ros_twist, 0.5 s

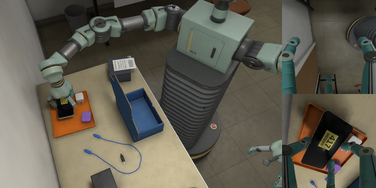R 635 -398 56, -2 1 -100, -81 59 2, 71, tips 0 -55 146, 30 24 145, -28 24 145. L 397 460 128, 0 0 -100, 0 -100 0, 142, tips 0 82 147, 71 -41 147, -71 -41 147. Base. Camera 928 240 978, -48 -34 -81, -59 80 1

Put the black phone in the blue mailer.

right_twist: {linear: {x: -0.130, y: -0.012, z: 0.081}, angular: {x: -0.01, y: 0.00, z: 0.02}}
right_gripper: {position: 0.056}
right_thumb: {thumb_x: 0.000, thumb_y: 0.000, thumb_z: 0.000}
right_index: {index_x: 0.000, index_y: 0.000, index_z: 0.000}
right_middle: {middle_x: 0.000, middle_y: 0.000, middle_z: 0.000}
left_twist: {linear: {x: -0.001, y: 0.000, z: 0.000}, angular: {x: 0.00, y: 0.00, z: 0.00}}
left_gripper: {position: 0.142}
left_thumb: {thumb_x: 0.000, thumb_y: 0.000, thumb_z: 0.000}
left_index: {index_x: 0.000, index_y: 0.000, index_z: 0.000}
left_middle: {middle_x: 0.000, middle_y: 0.000, middle_z: 0.000}
cmd_vel: {linear: {x: 0.000, y: 0.000}, angular: {z: 0.000}}
